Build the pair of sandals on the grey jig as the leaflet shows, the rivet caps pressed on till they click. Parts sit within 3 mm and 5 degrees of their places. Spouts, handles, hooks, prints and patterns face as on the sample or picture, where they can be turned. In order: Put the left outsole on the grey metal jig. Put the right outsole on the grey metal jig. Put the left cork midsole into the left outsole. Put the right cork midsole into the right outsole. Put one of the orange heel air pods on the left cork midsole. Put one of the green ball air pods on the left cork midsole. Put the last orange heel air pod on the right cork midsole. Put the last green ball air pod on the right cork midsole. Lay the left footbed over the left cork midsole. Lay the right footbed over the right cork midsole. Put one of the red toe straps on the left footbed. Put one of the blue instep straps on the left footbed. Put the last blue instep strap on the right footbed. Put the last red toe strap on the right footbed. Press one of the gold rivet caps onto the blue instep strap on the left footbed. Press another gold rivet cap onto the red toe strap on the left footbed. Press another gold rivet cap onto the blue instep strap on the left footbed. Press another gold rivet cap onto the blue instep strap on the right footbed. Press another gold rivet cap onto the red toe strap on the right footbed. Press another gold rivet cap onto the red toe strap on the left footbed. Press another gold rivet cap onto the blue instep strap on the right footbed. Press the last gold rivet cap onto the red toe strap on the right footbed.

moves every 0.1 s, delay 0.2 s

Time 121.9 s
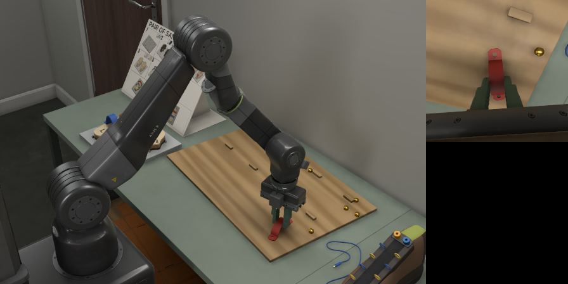C533 R551755543500600500581500441022e500619534

hold
R499490500
R496479503
R485471515500498500500
R473469528500495500500
R464474538500491500500
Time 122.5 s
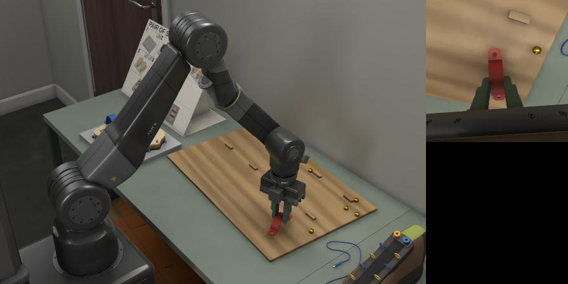C533 R547746547500600500582500442022e495614534

R459483543500487501500
R457491545500484501500
R457494545501482500500
R457495545501480500500
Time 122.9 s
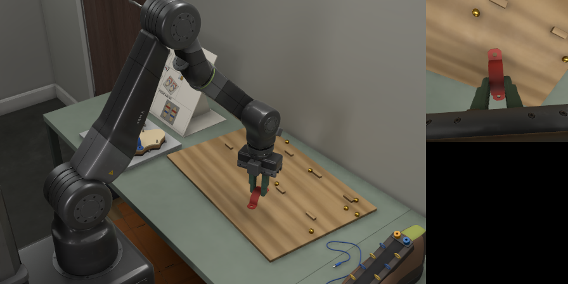C533 R529739566500600499592500461022e480607541

R458496545501480500500
R457497545500481501500
R457497544500481501500
R457496544501481500500
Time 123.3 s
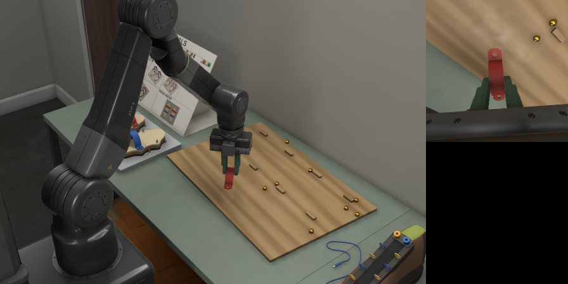C533 R513738583500600500599500486022e468606549

R458496545501481500500
R458496545500481501500
R458497544500480501500
R457497544501480500500
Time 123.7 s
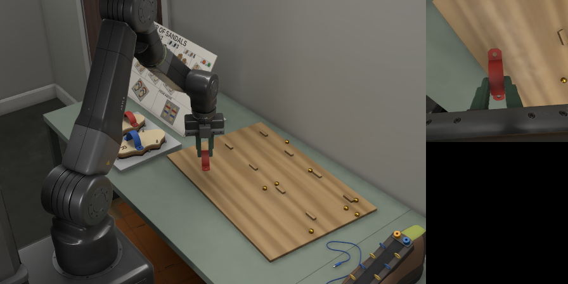C533 R494737603500600500599500515022e456607557

R457497544501481500500
R458496544501481501500
R458496544501481501500
R458497544500484500500
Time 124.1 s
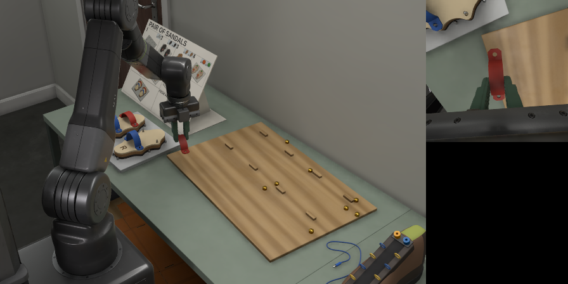C533 R473735625500600500588500547022e446610565

R458498544500487500500
R461503540501491501500
R467509534501495501500
R480516520501497500500
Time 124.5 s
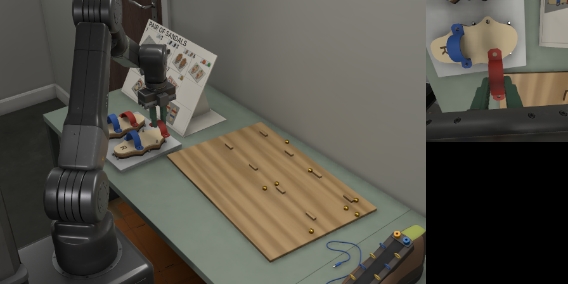C533 R457736642500600500579500561022e436617574

R492518507
R499511500
hold
hold
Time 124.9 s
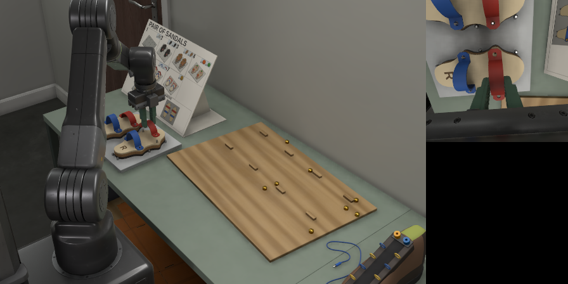C533 R452742648500600500578500563022e434623580

R500499499
hold
hold
R501499498
R501499497
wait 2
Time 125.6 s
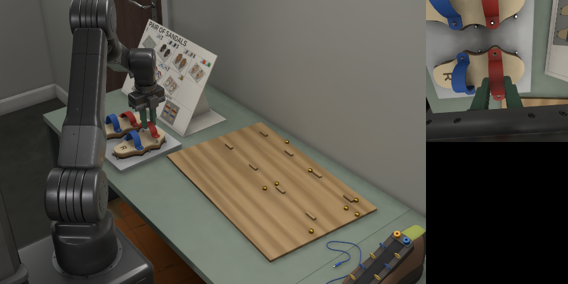C533 R452743648500600500578500563022e434623580

hold
R500503499499500500500
R500508500
R500510500
R499508500
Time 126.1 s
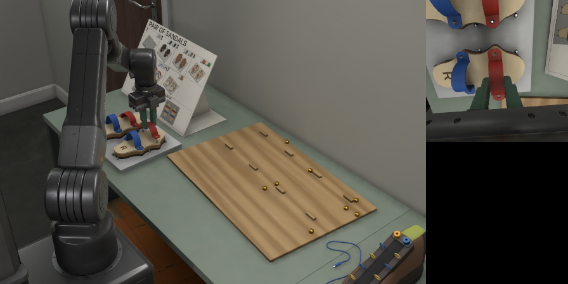C533 R452744648500600499578501563022e434624581

R499506499
R499504499500500499512
hold
R500500499
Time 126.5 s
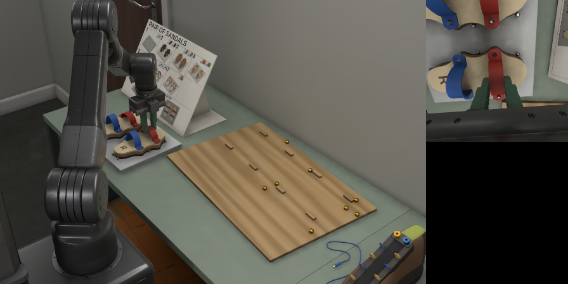C533 R452748648500600499578500563022e434626583

hold
hold
hold
hold
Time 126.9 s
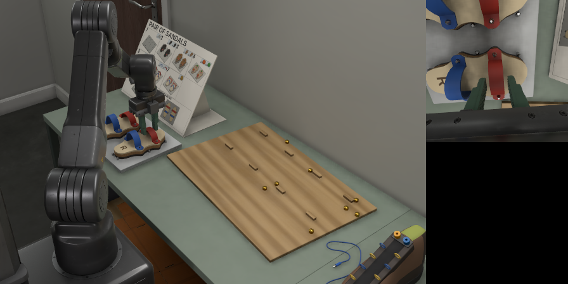C533 R452748648501600499578500563034e433626583

hold
R500485498
R503472497
R517470489
R534479479500500500492
R547489472500501501500
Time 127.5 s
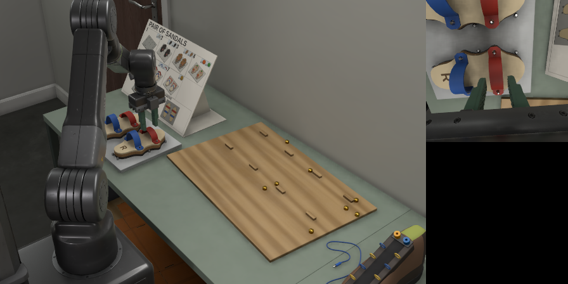C533 R454741647501600499578500563034e435621578

R554496468
R557500466500501500500
R557501466500501499500
R556501466500502499500
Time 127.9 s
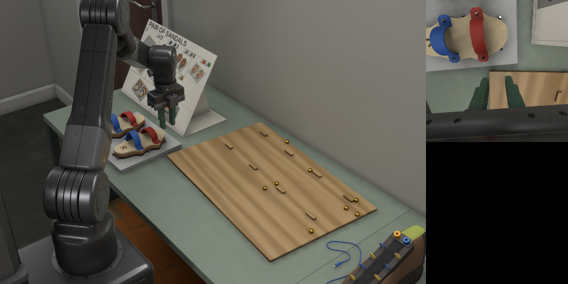C533 R475737635500600500578501562026e447616572

R556501466
R557501466500502500500
R557502466
R556501466500501500500
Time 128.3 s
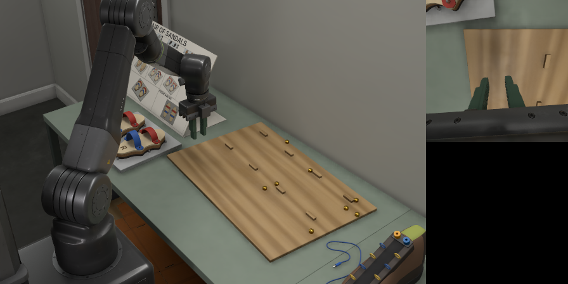C533 R503738619500600500580500560026e461615566

R556501466500502499500
R557501466
R557502467500501500500
R556501467500502500500
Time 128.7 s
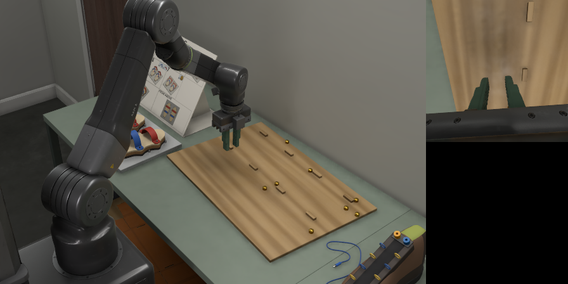C533 R525738607500600500581500558026e476617560

R556501466
R556501466500501499500
R556501467500502499500
R556502467
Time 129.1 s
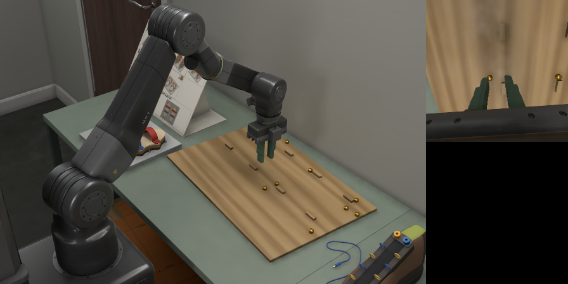C533 R553739590499600500582500557026e490623554

R556502467500501500500
R556503467500501500500
R556506467500502499500
R554513469
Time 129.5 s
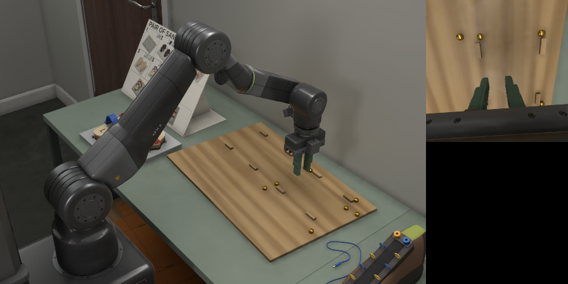C533 R575740578499600500584501555026e505633547

R548519472
R531523481
R514523491
R503513498
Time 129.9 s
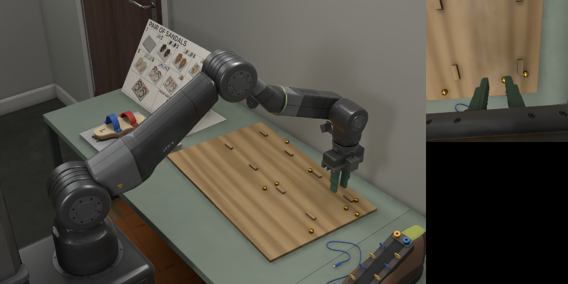C533 R598749564499600500584501554026e518648542

hold
R499499500
hold
R498501501
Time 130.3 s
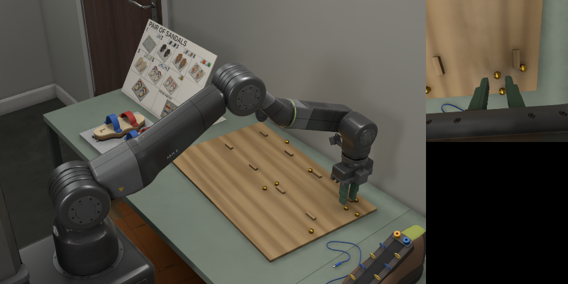C533 R600752564500600500584500554026e520651542

R498508502
R498516502
R498516501
R499511501500500500474
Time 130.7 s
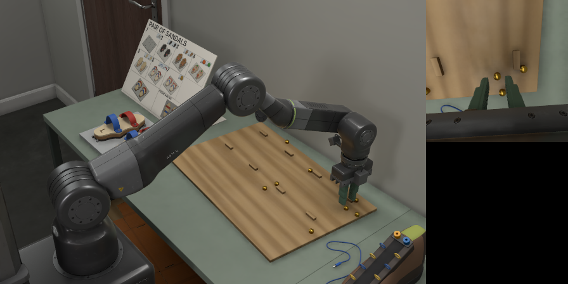C533 R599756564500600500584500554026e520653543

R499506500
hold
hold
R499499500
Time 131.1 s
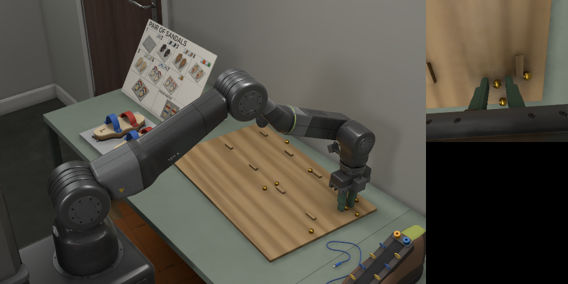C533 R599760564500600500584500554012e521655543

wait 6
R498499501
hold
R498499500
hold
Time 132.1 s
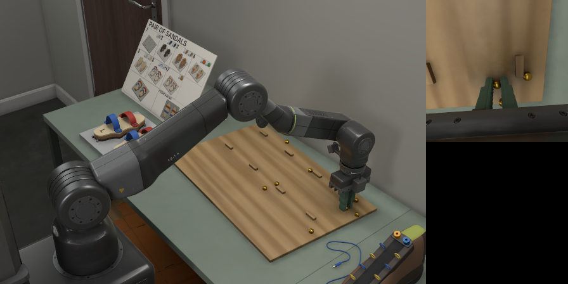C533 R599760565500600500584500554012e521655544

hold
R498488500
R495475502
R485463509
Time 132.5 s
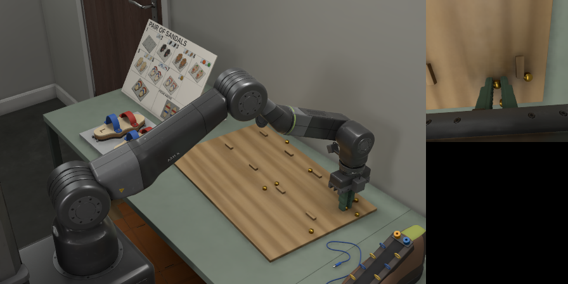C533 R599758565500600500584500554012e520654543

R472458516
R459462523
R451471527
R446480530500499501500
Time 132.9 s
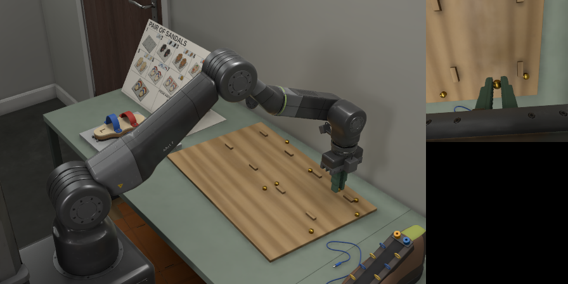C533 R588742571500600500584500554012e511638545

R445486531
R444491532500499500500
R444493532500499500500
R443495532
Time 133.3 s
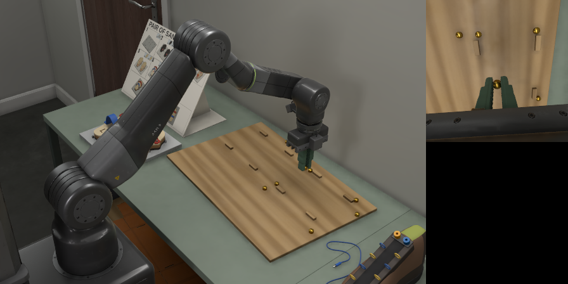C533 R561735586500600500584500555012e495625550

R444497532500498501500
R444499531
R444499531
R444499531501499500500
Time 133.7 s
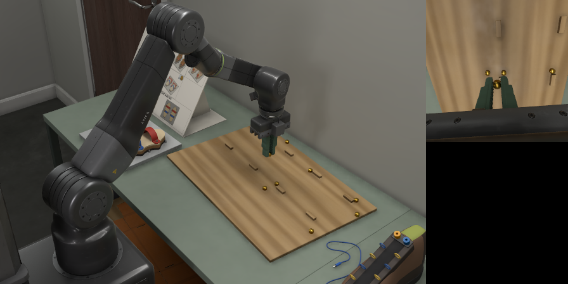C533 R540735599500600500583500557012e481618556

R444499531
R444499531500499500500
R444499532500498501500
R444499532
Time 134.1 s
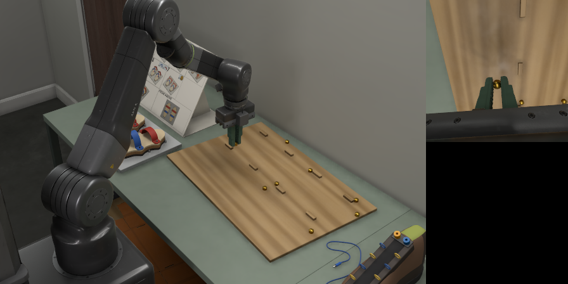C533 R512734615500600500582500558012e467614562

R444499531
R444499531501499500500
R445499531501498500500
R445499531
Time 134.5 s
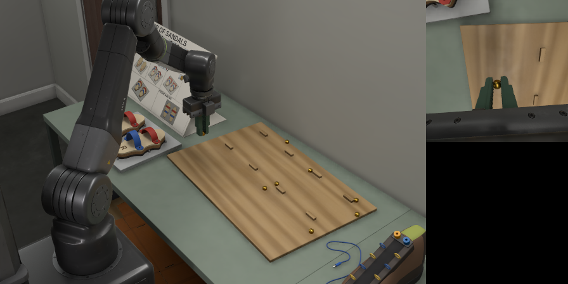C533 R491734627500600500581500559012e454614568

R445499530500499501500
R444498531
R444498531500499500500
R445499531501498500500
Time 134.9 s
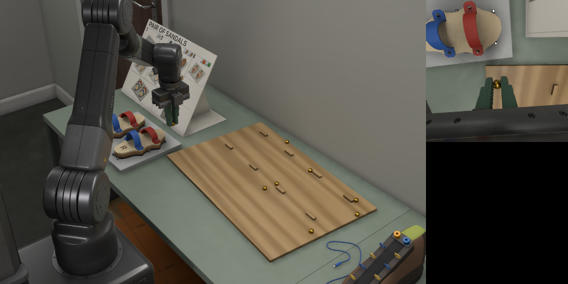C533 R463734643500600500580500561012e441617574

R445499531
R445499530
R444500530500499501500
R445503531
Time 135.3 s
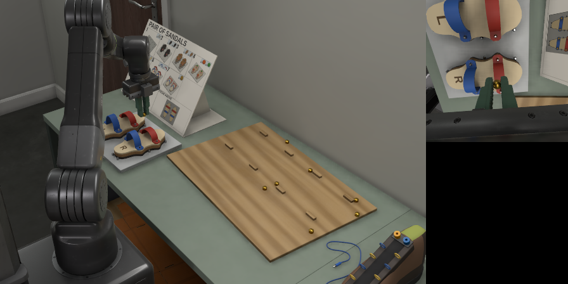C533 R439734657500600500579500562012e428623580

R446507530
R452516527
R461524522501499500500
R477527512
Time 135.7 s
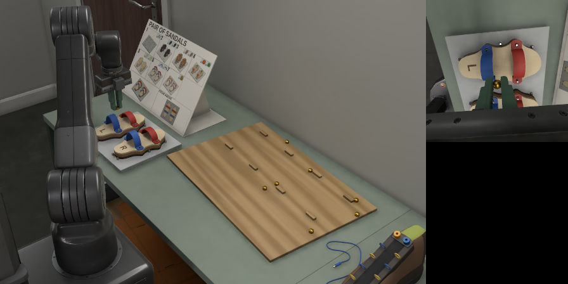C533 R416740670500600500578500563012e416634587

R492524503
R500514499
hold
hold
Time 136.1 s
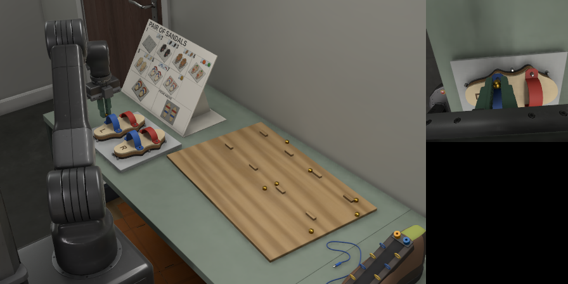C533 R412748672500600501578500563012e412642591

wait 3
R501498498
hold
R501499498
hold
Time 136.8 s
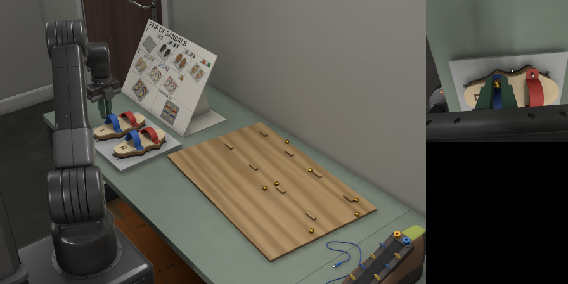C533 R413748672500600501578500563012e412642591

hold
R500502499
R500506499500501500500
R500507500
R500505500
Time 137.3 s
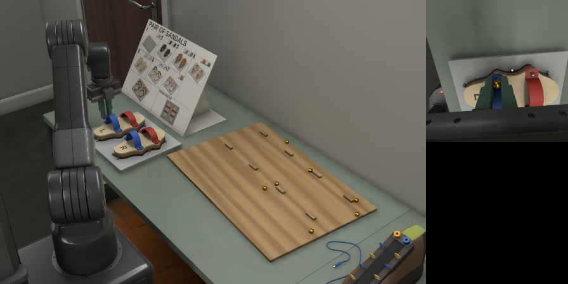C533 R413749672500600501578500563012e412643592

R500503499
R500503499
hold
hold
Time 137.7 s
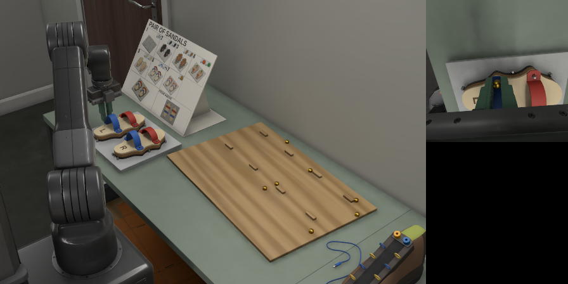C533 R413751672500600500578500562012e412644592

hold
R500502499
R500505499
R500509499
R500511499
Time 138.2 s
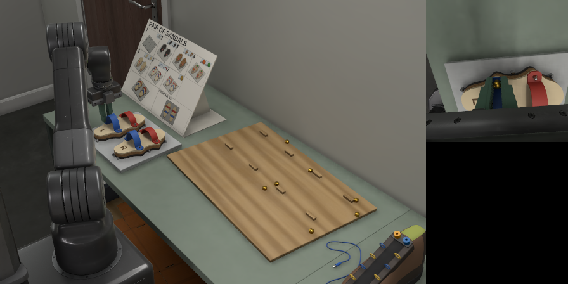C533 R413752672500600501578500563012e412644593

R500512499
hold
hold
R500505499
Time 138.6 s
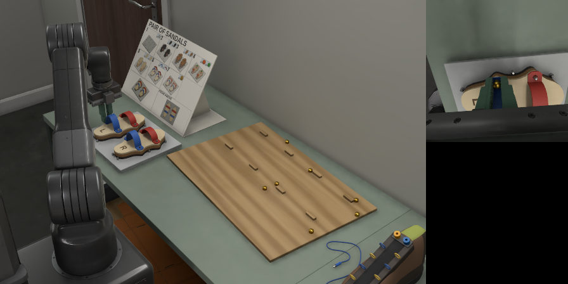C533 R413752672500600501578500563012e412645593

R500500499500500500513
R500499499
hold
hold
